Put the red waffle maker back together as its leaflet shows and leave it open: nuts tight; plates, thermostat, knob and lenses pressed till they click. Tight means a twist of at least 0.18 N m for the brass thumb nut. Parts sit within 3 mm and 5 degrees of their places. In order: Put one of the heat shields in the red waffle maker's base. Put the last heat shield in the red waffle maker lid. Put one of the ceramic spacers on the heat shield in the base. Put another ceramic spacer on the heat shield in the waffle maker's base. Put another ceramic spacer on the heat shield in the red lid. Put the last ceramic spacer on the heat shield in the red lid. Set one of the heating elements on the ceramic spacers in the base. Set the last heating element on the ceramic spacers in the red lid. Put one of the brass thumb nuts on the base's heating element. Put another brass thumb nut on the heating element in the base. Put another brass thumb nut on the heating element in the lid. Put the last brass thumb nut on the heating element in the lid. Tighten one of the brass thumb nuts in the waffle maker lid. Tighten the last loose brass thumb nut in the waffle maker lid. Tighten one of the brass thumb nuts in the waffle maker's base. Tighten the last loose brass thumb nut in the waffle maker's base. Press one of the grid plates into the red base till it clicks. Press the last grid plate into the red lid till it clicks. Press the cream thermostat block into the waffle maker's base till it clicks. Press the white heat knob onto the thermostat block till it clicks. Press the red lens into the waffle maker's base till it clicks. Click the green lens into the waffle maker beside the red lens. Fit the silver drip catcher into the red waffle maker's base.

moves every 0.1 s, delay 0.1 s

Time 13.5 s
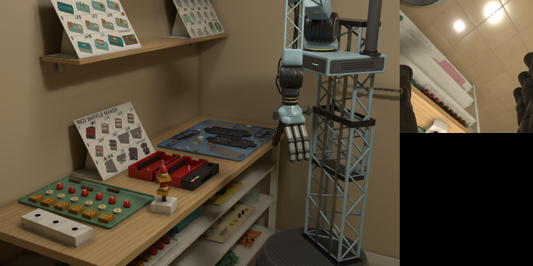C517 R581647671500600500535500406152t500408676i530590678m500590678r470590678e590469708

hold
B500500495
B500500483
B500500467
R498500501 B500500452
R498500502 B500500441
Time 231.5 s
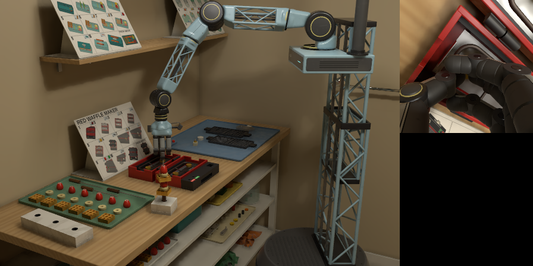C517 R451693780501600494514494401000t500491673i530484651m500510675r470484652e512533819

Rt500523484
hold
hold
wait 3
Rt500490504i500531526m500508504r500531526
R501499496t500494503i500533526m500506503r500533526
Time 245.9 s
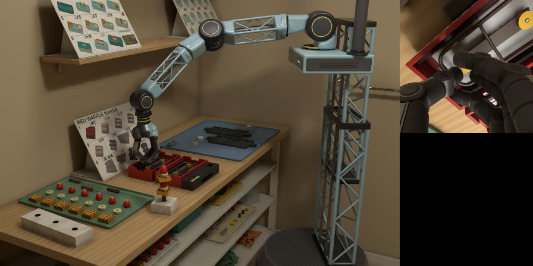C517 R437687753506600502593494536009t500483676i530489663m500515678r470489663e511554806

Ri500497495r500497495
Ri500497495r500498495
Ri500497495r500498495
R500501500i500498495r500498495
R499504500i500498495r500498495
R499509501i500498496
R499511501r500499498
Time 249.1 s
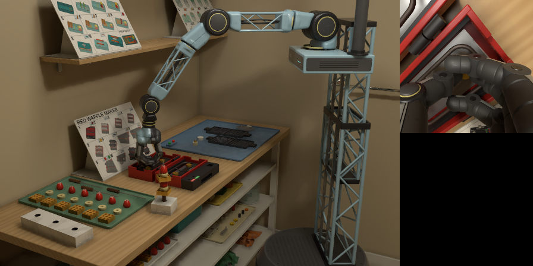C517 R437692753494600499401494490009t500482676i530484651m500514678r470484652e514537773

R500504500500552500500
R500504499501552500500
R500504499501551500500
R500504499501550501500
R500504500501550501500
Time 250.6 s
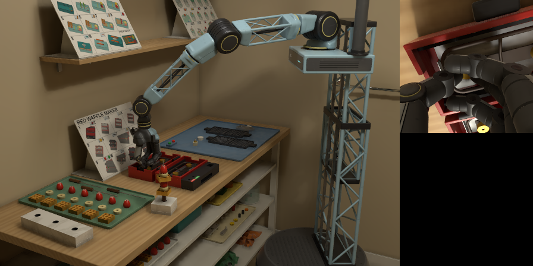C517 R437693753505600503583494556010t500483676i530484651m500516678r470484652e523550749

R501504501500549500500m500498500
R501499500500534500500
R501492500500516500500
R501490500
hold
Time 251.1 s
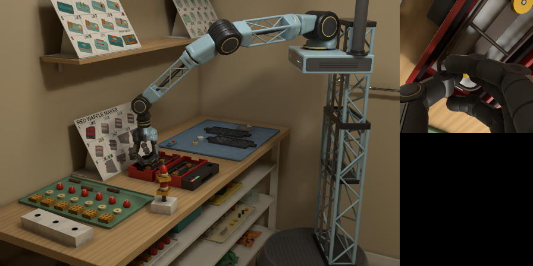C517 R437690753506600501599494510009t500482676i530484651m500514678r470484652e524549748

hold
hold
R500501500500488500500
R500501501500474500500
R500501501500462500500
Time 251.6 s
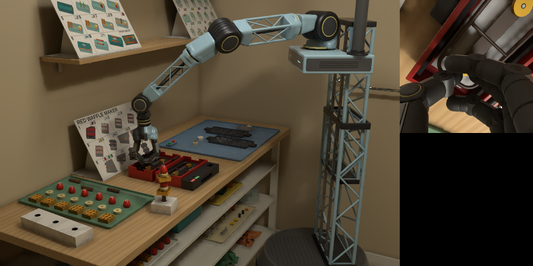C517 R438690753506600502596494527009t500482676i530484651m500514678r470484652e523549748

R499500501500455500500
R500500500500451500500
R500499501500450500500
R500500501500450500500
R500500500500450500500
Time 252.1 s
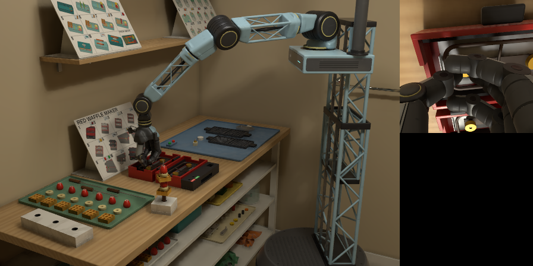C517 R437690753502600505543494590009t500482676i530484651m500514678r470484652e522545751

R501500500500450500500
R500499500500450500500
R501500501500450500500
R500500500500450500500
R500499501500450500500
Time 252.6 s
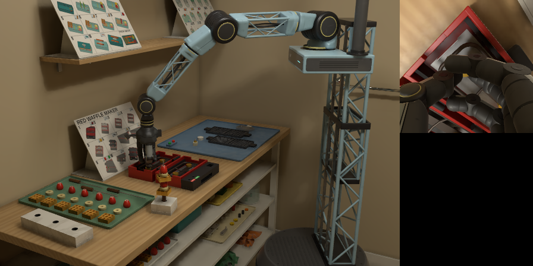C517 R437690753497600506457494590009t500482676i530484651m500514678r470484652e519539757

R501500501500450499500
R500500501500450500500
R500499500499450500500
R500499500499451500500
R500500501500451499500
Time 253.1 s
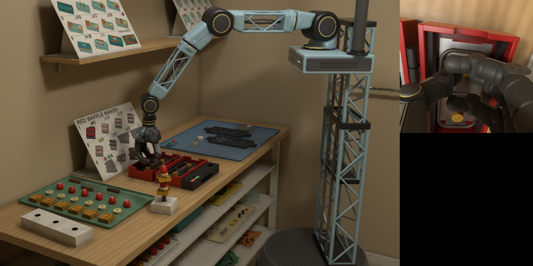C517 R437690753494600502403493523008t500482676i530484651m500514678r470484652e516535768

R501501501500450499500
R500500501499450499500
R500499501499450500500
R500500501499450500500
R500500500499451500500
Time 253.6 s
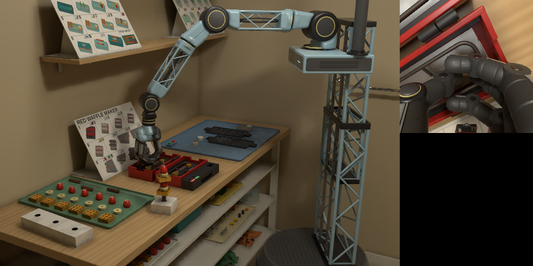C517 R437690753495600496421494439009t500482676i530484651m500514678r470484652e513535782

R500500501500452500500
R500500501500453500500
R500500500499453500500
R499500500499453499500
R500500501500452499500
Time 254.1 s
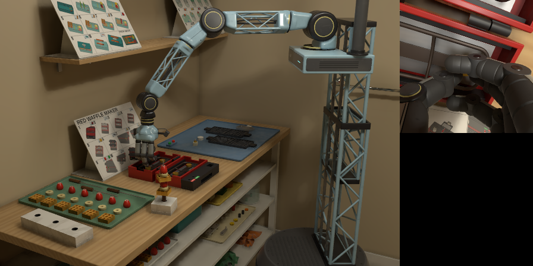C517 R437690753500600494494494400008t500482676i530484651m500514678r470484652e511540794

R500500500500452500500
R500500499499452500500
R500500500499453500500
R499500500500453500500
R500500499500452500500
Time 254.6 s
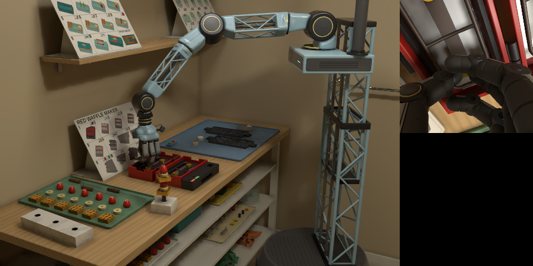C517 R437690754504600496570494429008t500482676i530484651m500514678r470484652e511547800

R500500499500452500500
R499500501500453500500
R500500501500453500500
R501500500499452500500
R500500498499452500500
